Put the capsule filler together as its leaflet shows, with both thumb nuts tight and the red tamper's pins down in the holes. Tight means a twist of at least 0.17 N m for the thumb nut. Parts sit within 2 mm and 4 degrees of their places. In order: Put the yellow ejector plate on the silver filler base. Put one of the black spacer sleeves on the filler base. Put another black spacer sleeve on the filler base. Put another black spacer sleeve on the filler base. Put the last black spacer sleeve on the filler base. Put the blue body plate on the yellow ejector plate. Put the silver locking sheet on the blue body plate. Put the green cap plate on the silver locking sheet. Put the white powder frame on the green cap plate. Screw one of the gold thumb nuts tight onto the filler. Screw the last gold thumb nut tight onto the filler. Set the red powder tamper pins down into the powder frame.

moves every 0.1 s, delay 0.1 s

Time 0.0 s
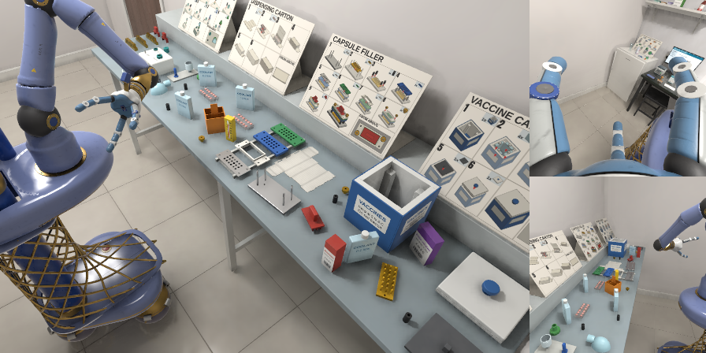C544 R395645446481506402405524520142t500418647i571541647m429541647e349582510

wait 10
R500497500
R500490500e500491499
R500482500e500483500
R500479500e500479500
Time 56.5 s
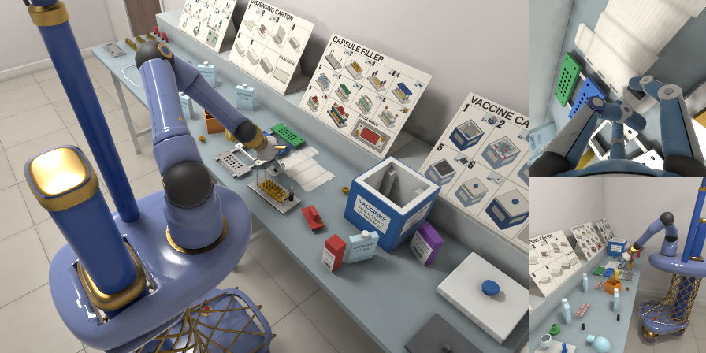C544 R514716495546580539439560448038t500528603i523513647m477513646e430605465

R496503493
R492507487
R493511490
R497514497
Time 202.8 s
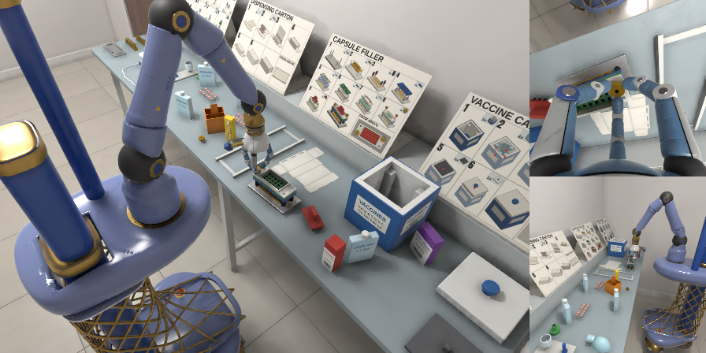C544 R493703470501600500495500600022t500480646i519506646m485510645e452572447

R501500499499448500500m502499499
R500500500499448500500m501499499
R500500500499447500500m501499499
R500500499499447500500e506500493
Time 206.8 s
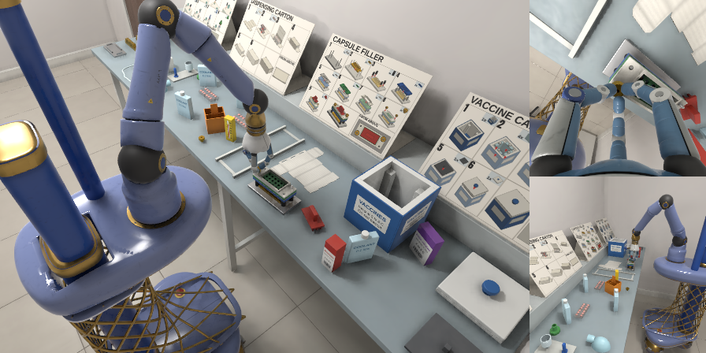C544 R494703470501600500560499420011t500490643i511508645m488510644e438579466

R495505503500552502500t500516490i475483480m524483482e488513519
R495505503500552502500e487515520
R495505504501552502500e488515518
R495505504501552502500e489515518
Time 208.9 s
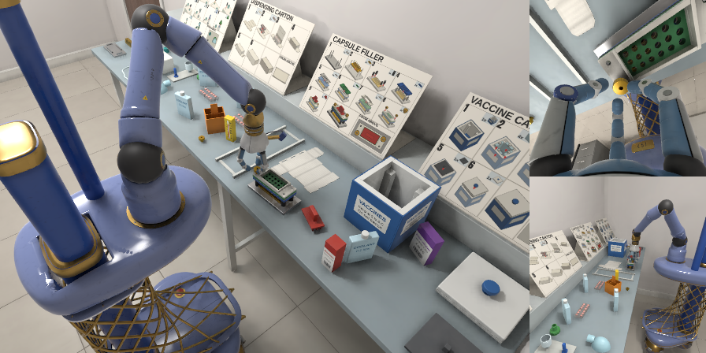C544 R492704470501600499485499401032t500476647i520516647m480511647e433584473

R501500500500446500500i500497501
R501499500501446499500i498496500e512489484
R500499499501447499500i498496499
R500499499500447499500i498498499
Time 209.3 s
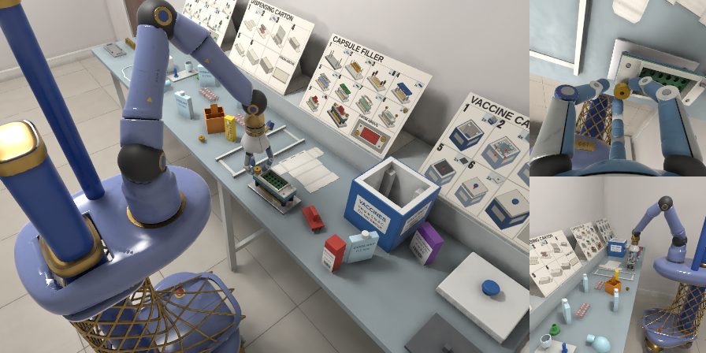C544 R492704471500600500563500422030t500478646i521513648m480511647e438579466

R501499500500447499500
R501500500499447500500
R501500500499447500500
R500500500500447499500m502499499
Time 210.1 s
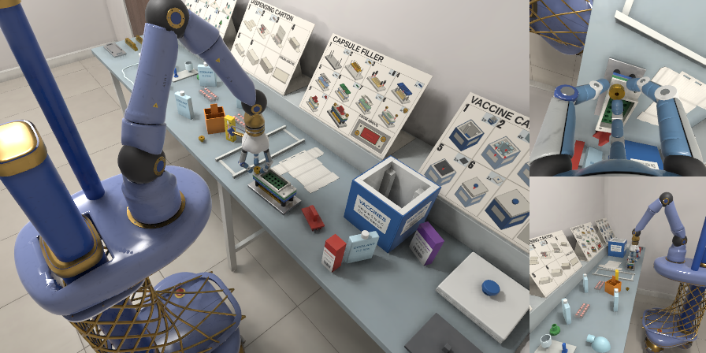C544 R492704471500600499574501567029t500478646i520511647m480511647e448574453

R500500499500447499500
R500500500499447500500m500499500
R500500500499451500500m499500500
R500500500500470500500
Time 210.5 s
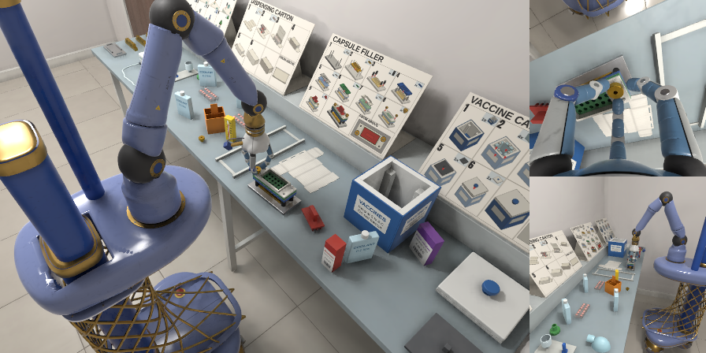C544 R493704471500600500502500600028t500478646i520511647m482511646e452573449

R500499499500490500500
hold
R500500500
Rt500502500i496498499m502499500
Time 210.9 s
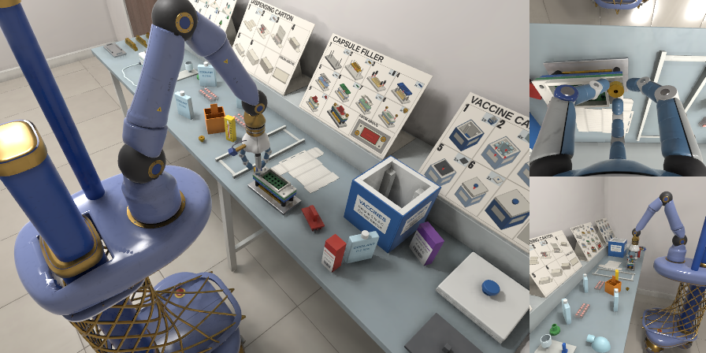C544 R492704471500600500484500599028t500478646i520511647m481511646e452573448

Rt500504500i495497499m504498500
R501500499500501500500t500504500
Rt500499500i496497500m504498500
R501500500500501500500t500501500i498499500m500499500
R501500500500502500500t500510496i489494494m511493494
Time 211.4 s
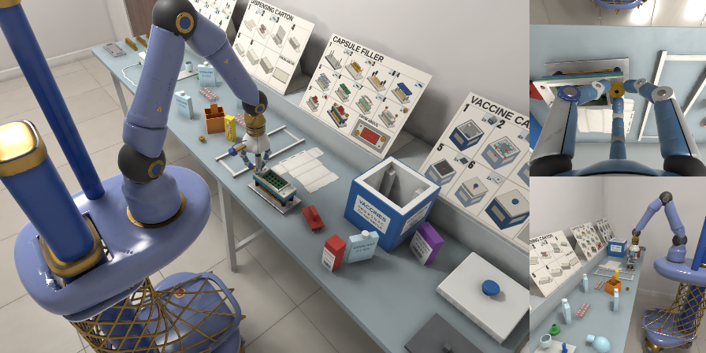C544 R493704470500600500485500599022t500479647i515509647m484510647e452573448

R501500499500505500500t500519491i479488486m521487486
R501500499500522500500t500518491i478488486
R501500500500541500500t500518491i478487485m520486486
R500500500501549501500t500520489i475485482m522485484
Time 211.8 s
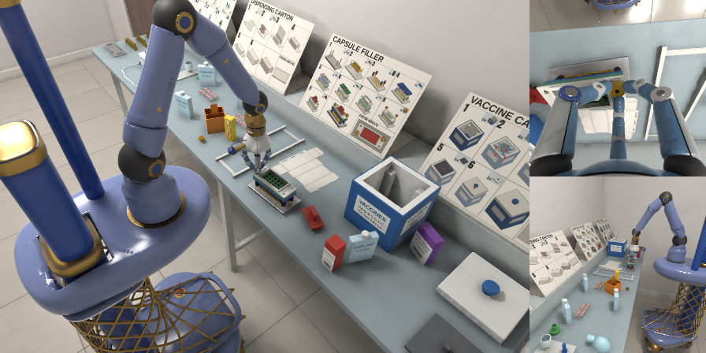C544 R493704470500600499509501600017t500482646i514508646m488510645e451573450

R500501500501550501500t500522488i473484480m524483482e491503512
R499501500500550500500t500523487i472484479m525483481
R499501500500551500500
R499501500501551501500
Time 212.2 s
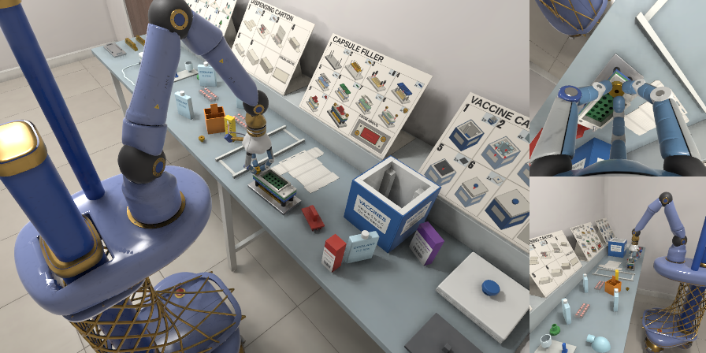C544 R493704470500600499576500565016t500482646i513508645m488509645e447575455

R499501501501550501500
R498502501500550501500i478485483m522483483e490507516
R497504500500550502500t500515491m522485483
R497504501500550501500
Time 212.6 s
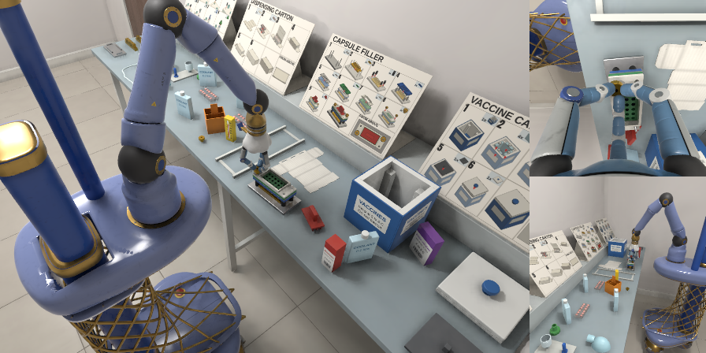C544 R494703470500600500600500494010t500487643i509508644m489509644e443576460

R497504501500550501500t500517490i478485482m524484482
R496504502501550501500i477484481m525483481e490511517
R496504502501550502500
R496504503500550502500
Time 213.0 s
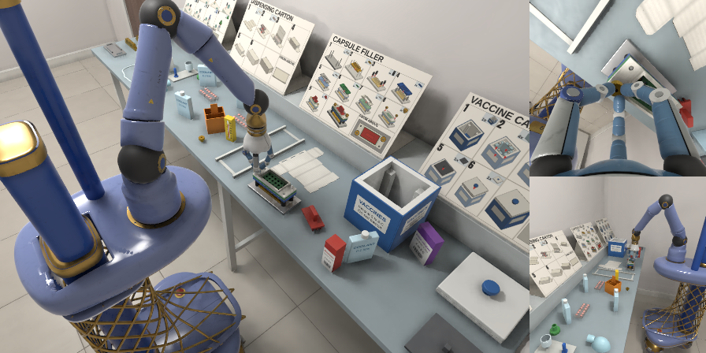C544 R494703469501600500567499426010t500487644i510508644m489509644e438580467

R496504504500549502500
R496504504501550501500
R497505504501550501500e489515518
R497505504501550502500e489517519
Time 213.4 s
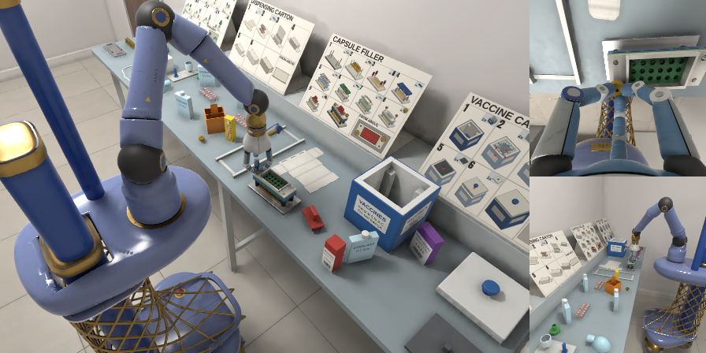C544 R494703469501600500497500400011t500488644i510508644m490510644e433585473

R497505505501550502500
R497505505500550501500
R498505505500550501500
R498505504501550502500
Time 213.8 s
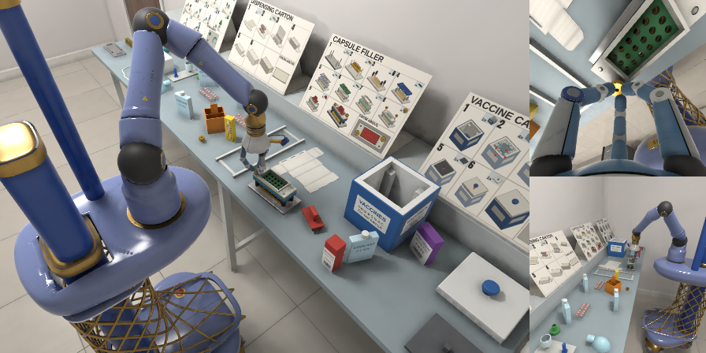C544 R494703469501600499428500430011t500487644i511508644m491511645e428592480

R498505504501546502500
R499505504501529501500e496513511
R499505504e499507506
R499505504500501501500
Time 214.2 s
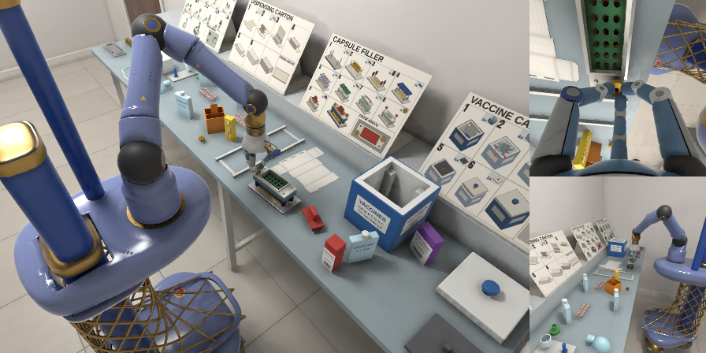C544 R493703469501600500402501478011t500487644i511507644m491510645e426596483

hold
hold
Rm522483480
R499505504501495501500t500512493i482489487m516487487
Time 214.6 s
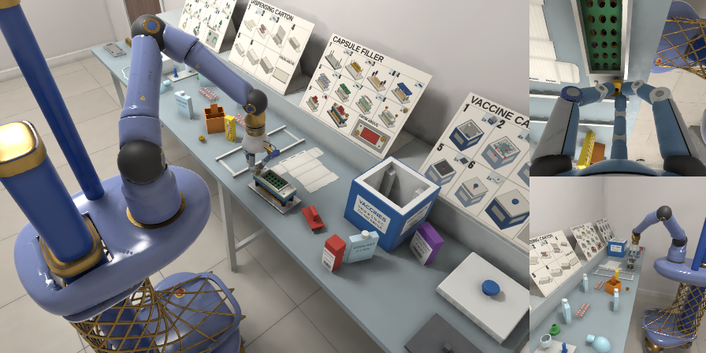C544 R493703469501600499402501479011t500487644i511507644m491510645e426596483

R499505504501477500500t500501499i496497497m502495497
R499505504500457500500t500492503i506503502m492501502
R500505504500449500500t500491503i508504503m490502502
R500504503501447500500t500489504i509505503m488502503e512487488
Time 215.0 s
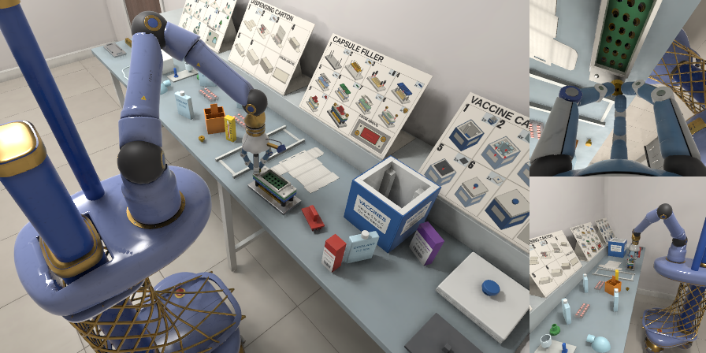C544 R493703470501600499426500433017t500484644i514509644m487511645e428591479

R500504502501447500500t500490504i509503504m492501502e512488488
R500504501500447500500t500498501i509502504m497500501
R500503500500447500500t500501500i507499503m500499500
R500500499500447499500t500503499i500499500
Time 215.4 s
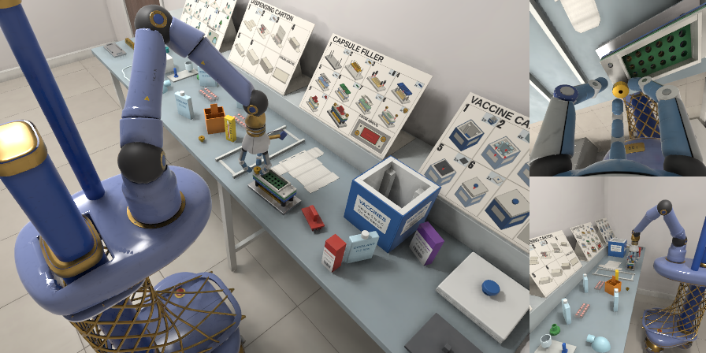C544 R493704470500600500497500400033t500476647i523513648m480511647e433585474

R500499499500448499500i497498499
R500499500500449499500
R501499500500449500500i497499499
R501499499500449500500e511492486
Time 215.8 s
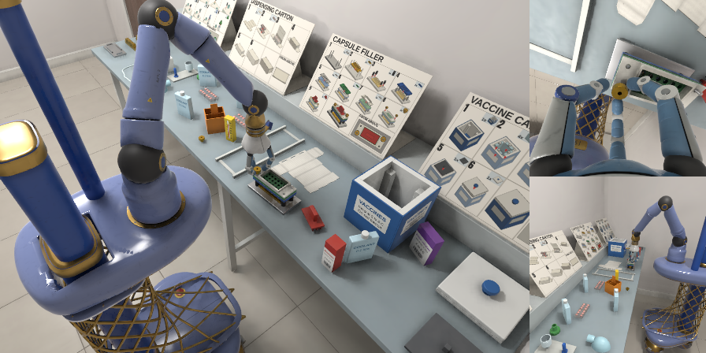C544 R493704470500600499569500427029t500478647i520511647m480511647e439580466

R500500500500449499500
R500500500500449499500
R500499499500449500500
R501499499500449500500
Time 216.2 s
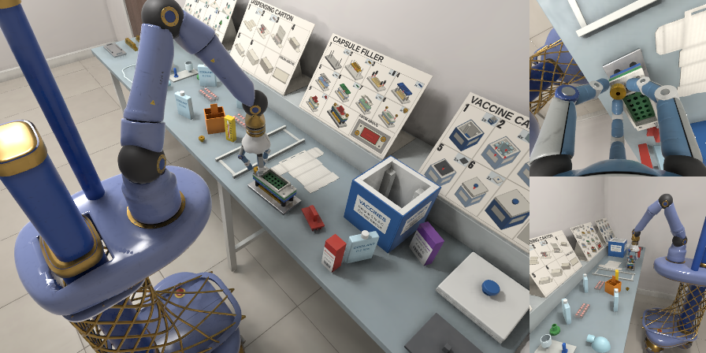C544 R493704470500600500600500498029t500478647i519511647m480511647e443576459

R500500500500449499500
R501500500499449499500
R501500499499449500500
R500500500500449500500e508497491
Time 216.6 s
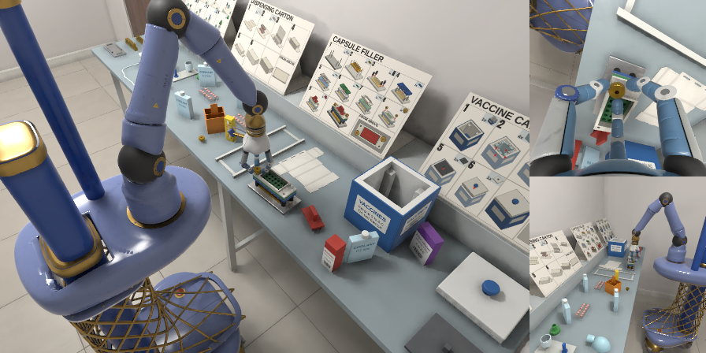C544 R493704470500600499572500569029t500478647i519511647m480511647e448574454

R500500499500449499500
R500500500499449499500
R501499500499449500500
R501499500499453500500
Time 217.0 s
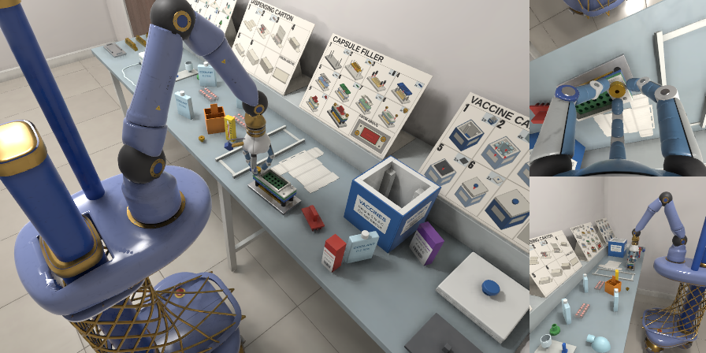C544 R493704470500600500502500600029t500478647i519511647m480511647e452573449

R500500499500471500500
R499500499500490500500
hold
R500500500
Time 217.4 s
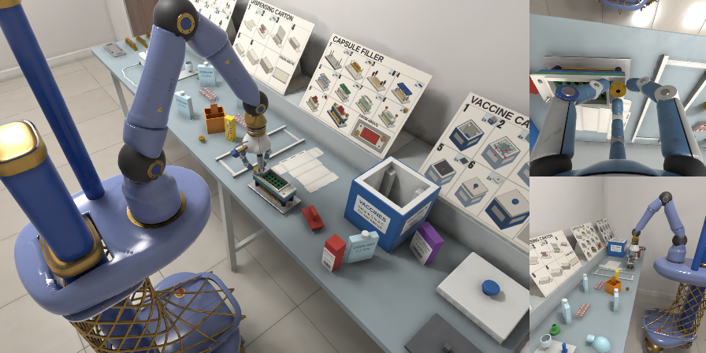C544 R493704470500600500476500597029t500478647i519511647m480511647e453573448

hold
hold
R500500500500501500500t500505500i495497500m505498500
hold
R500500500500501500500t500505500i495497500m505497500
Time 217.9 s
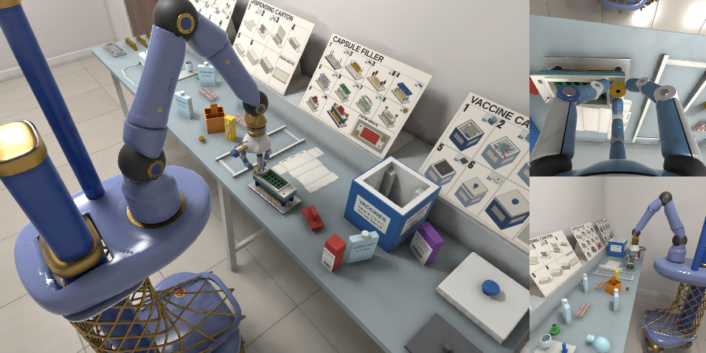C544 R493704470500600500477500597023t500481647i517510647m483510647e453573448

R500500500500501500500t500501499i498499499m501499499
R500500500500501500500t500510495i487492492m512493493
R500500500500505500500t500518491i478487486m521488487
R500500500500523500500t500518490i477487485m522488486
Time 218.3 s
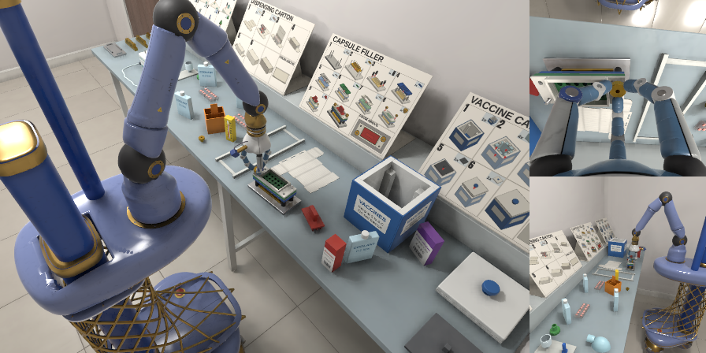C544 R493704470500600499481501598018t500483646i515509646m486509646e453573448

R500499500501542500500t500518491i478487486m520487487
R500499501501549500500t500518490i477486485m520486486
R500500501501551501500t500521488i474485482m523484483e490503513
R499500501501551501500t500523487i472484480m526483481
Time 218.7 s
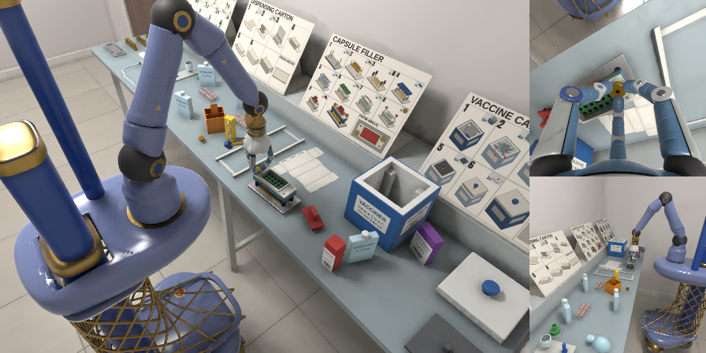C544 R493704470500600500549500587017t500483646i515509646m486509646e449574452

R499499501500551500500t500524485i471483478m527483479
R499499501500551501500i472483479
R499500502501551501500t500524486
R499499502501551500500
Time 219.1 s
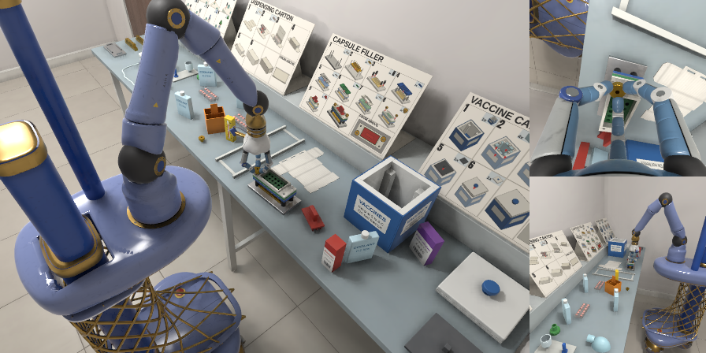C544 R493704470500600500596501528017t500483646i513509646m486509646e446576457

R499499502500551500500e487506516
R499500502500551501500i473481479m528482479
R499500502501551501500
R499500502501551501500
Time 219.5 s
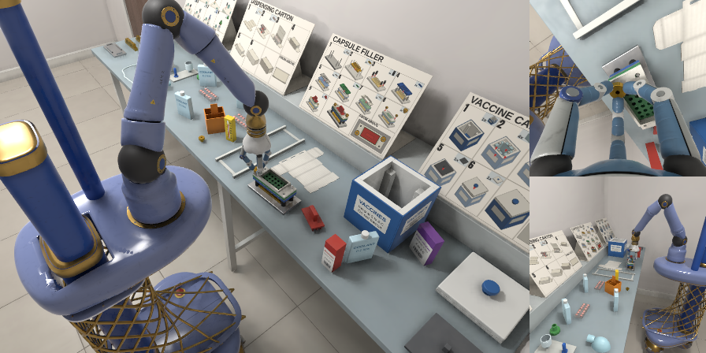C544 R493704470500600500588500452017t500484646i513510646m486509646e441579464

R498500503500551501500e486510517
R498500503500550501500
R498500503500551500500
R499500503500552501500i473479478m527480479
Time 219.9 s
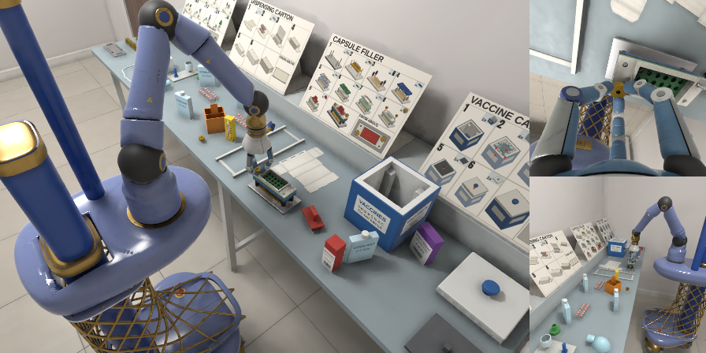C544 R493704470500600500528500404017t500484645i514510646m487510646e436583471

R498500503500551501500e488514517
R498500503500551501500
R498500503500551501500
R499500502500551501500e489515515
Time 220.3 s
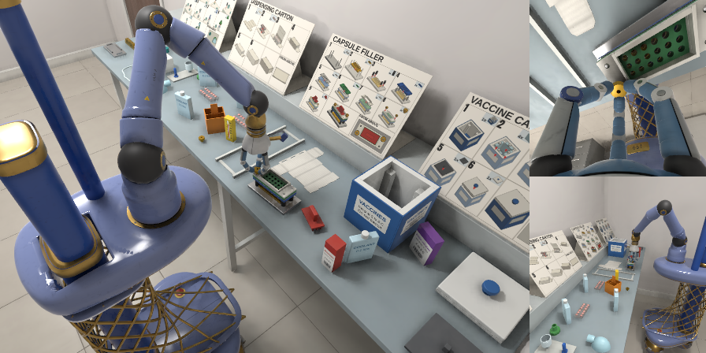C544 R493704470500600499452499412017t500484646i516509646m488510645e431589477

R499500502500551501500i470481477m524479480
R499500502500551501500
R499500502500547501500i469483477m522479481
R499500502500529500500e493511508
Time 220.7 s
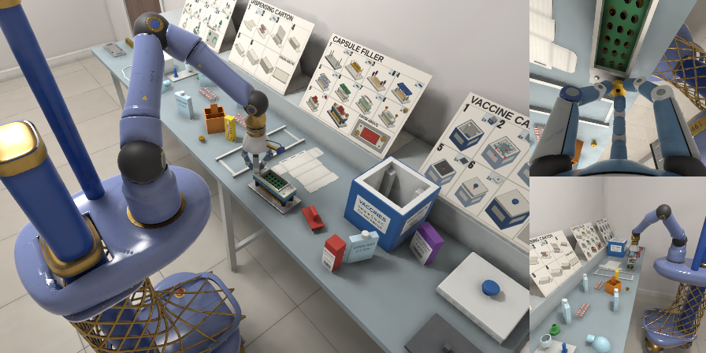C544 R493704470500600499405500470017t500483646i517507646m490510645e427595483

R499500501500510500500
Ri468484477m520479482
hold
Rt500519490i475488484m516484487
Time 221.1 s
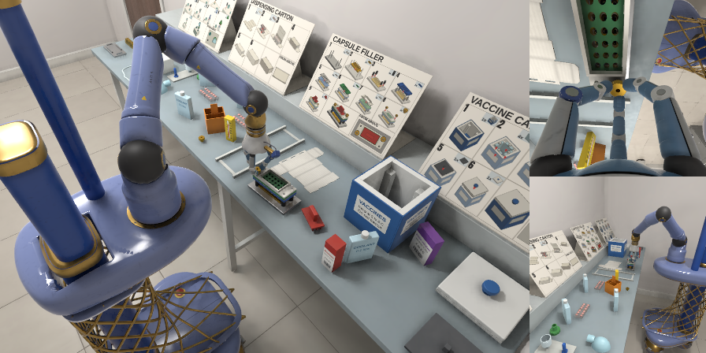C544 R493704470500600499402500479017t500483646i516507646m489509645e426597484

Rt500507497i491495496m506494496
R499500502501495500500t500499500i501500500m500501500
R499500502501476500500t500499500i501500500m500501500
R499501501500457500500t500499500i501500500m499501500
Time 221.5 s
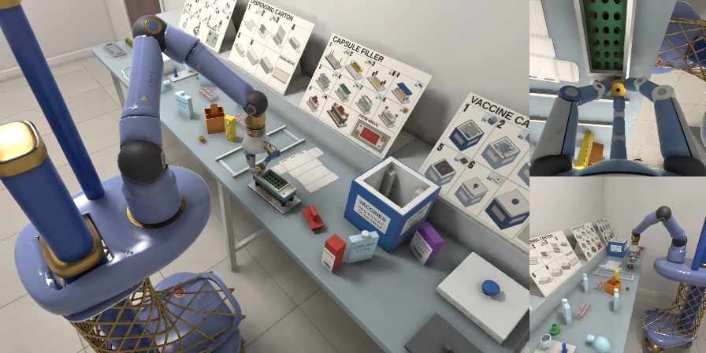C544 R493704470500600500407500464021t500481647i519509647m488510645e427595483

R500501500500448500500t500498500i501500500m498501500
R500500500500446499500i500499499e510486487
R501500500500447499500i499497499
R500500500500447499500t500500499
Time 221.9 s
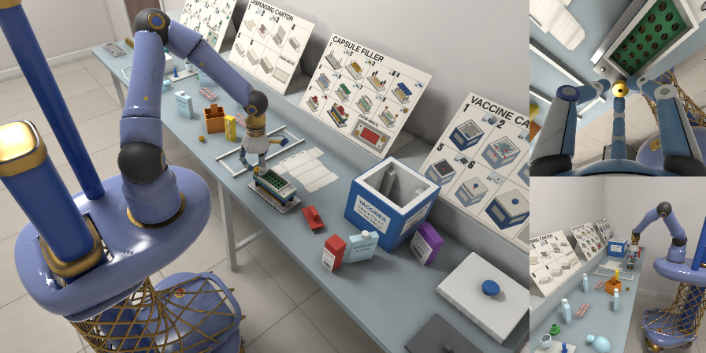C544 R493704470500600500460500408025t500479647i521510647m486511646e431589477

R501499499500447499500i499497499
R500499499500448499500i498497498e511487485
R500499500500448499500i499499499
R501500500500447500500m502501499
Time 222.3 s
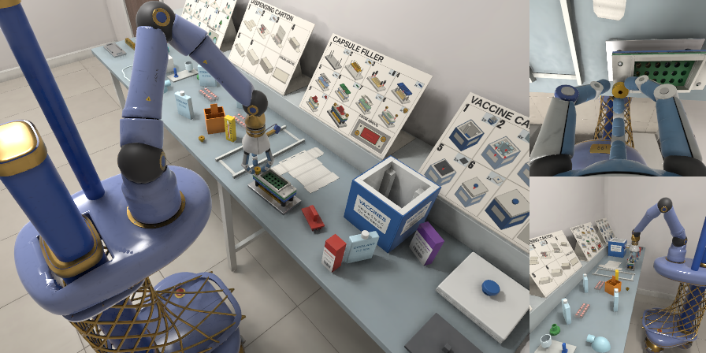C544 R493704470500600500539499408025t500479646i520508646m484510646e436582470

R501500500500448500500i499500500
R502499500500448499500m504502498
R501499500500447499500i500501500m505502498e510492485
R501499500500447499500m506501498
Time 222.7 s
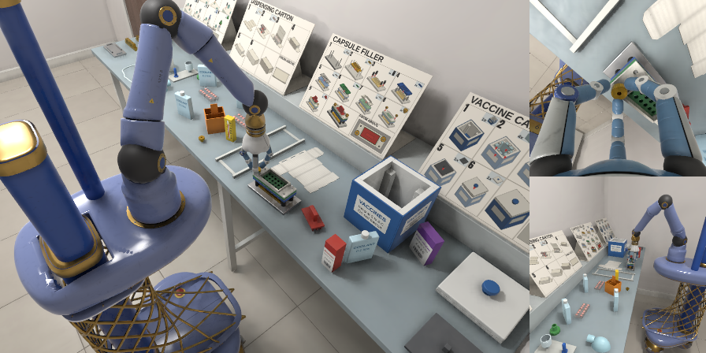C544 R493704470500600499593500464026t500479646i520508646m482511646e441578463

R501500500500447499500m507501498
R501500500500448500500m508500498
R501499500499448500500
R500499500499448499500m506498498
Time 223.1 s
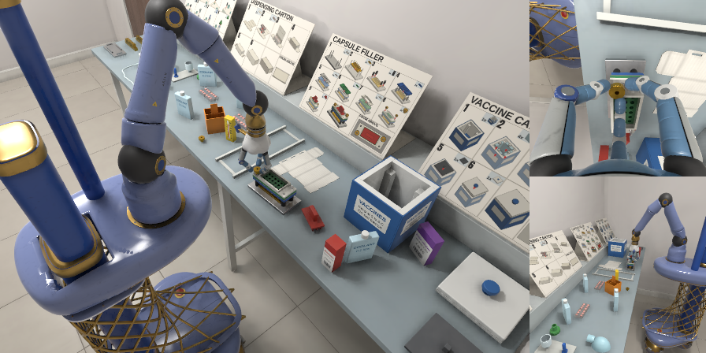C544 R493704470500600499591500542025t500479646i520509646m487513645e446575456

R500500500500448499500e508497489
R500500500500448500500m504498498
R500500499499447500500t500501500
R500500499499448500500m502498499
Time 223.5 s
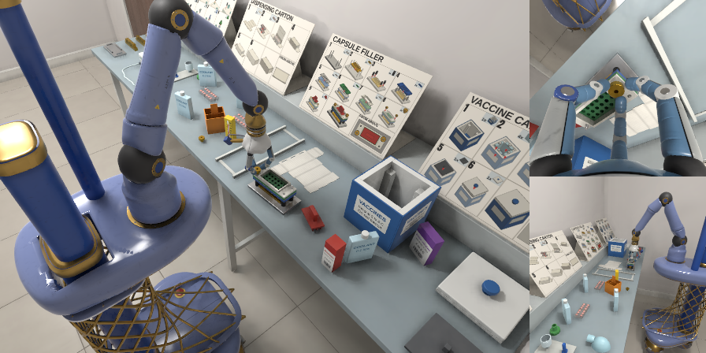C544 R493704470500600500532500595024t500479646i520509646m489512644e450574451

R500500500499447500500m501498499
R500500500499451499500
R499500499500470500500m501499499
R499500499500490500500m501500500
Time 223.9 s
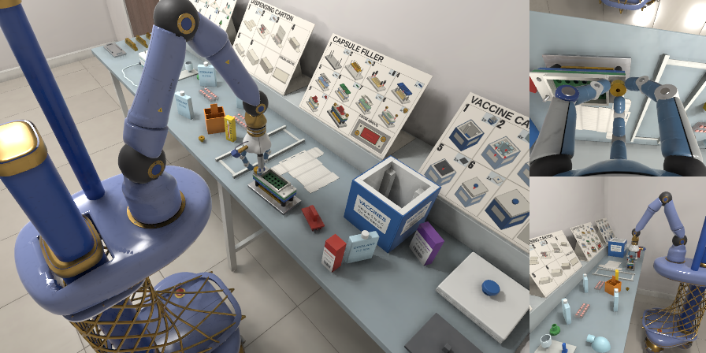C544 R493704470500600500467500595023t500479646i520509646m487510644e453573447

hold
hold
Rt500503501i495500501m496500502
R500499500500501500500m495500502
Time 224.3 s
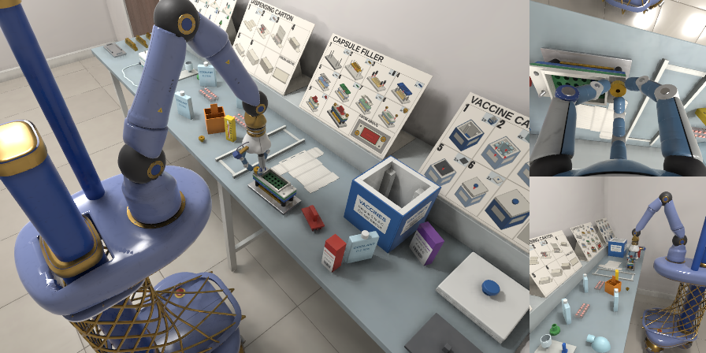C544 R493704470500600500466500594023t500480646i519509646m486511645e453573447

R500499500500502500500t500504500i495499500
R500500500t500501500i498500499m500499500
R500500500500501500500t500508496i489494494m510494495
R500500500500505500500t500513493i483490490m517490491
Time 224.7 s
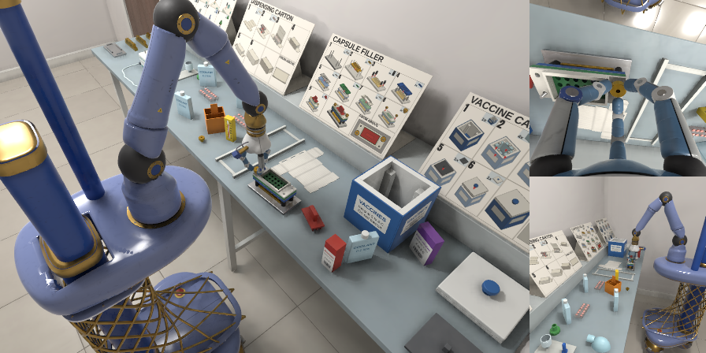C544 R493704470500600500468501595021t500482647i516509647m484509646e453573447

R500500501501523500500t500515492i481489488m517490490
R500500501501542501500t500516492i478488487m519489489e492502511
R499500501501551501500t500518491i476487485m520489488
R499500501500553501500t500520489i473486482m522488486
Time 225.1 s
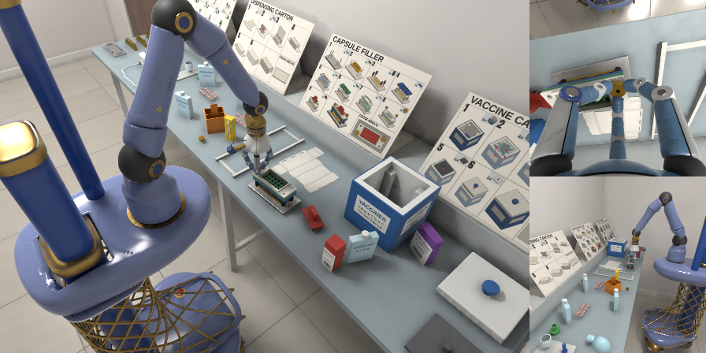C544 R493704470500600500521500598017t500483646i516508646m486507645e450574451

R499500501500552501500t500523487i472484480m525487483
R499500502501552500500t500524486i471483479m526486482
R499500502501552500500
R499500502501553501500m527487482e489505515
